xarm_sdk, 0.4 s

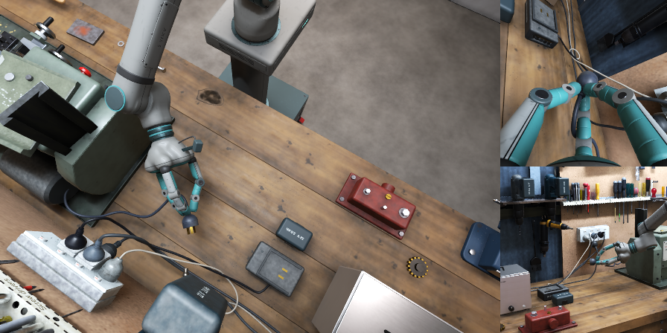R 208 -651 153, 71 -60 -38, -50 -80 33, 7, tips 0 -16 181, 10 4 179, -11 7 182. Camera 394 -645 867, -14 23 -96, 85 53 0
arm.set_servo_cartesian([208.3, -650.7, 153.3, 138.8, -59.7, 5.3])
arm.set_gripper_position(32)
arm.move_thumb(0.0, -15.6, 181.2)
arm.move_index(10.1, 4.3, 179.1)
arm.move_middle(-11.3, 6.8, 182.0)

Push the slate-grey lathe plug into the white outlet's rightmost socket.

arm.set_servo_cartesian([186.1, -642.7, 197.5, 148.5, -71.4, -13.9])
arm.set_gripper_position(0)
arm.move_thumb(0.0, -12.3, 179.7)
arm.move_index(-3.7, -1.3, 170.8)
arm.move_middle(-1.1, 4.9, 177.5)
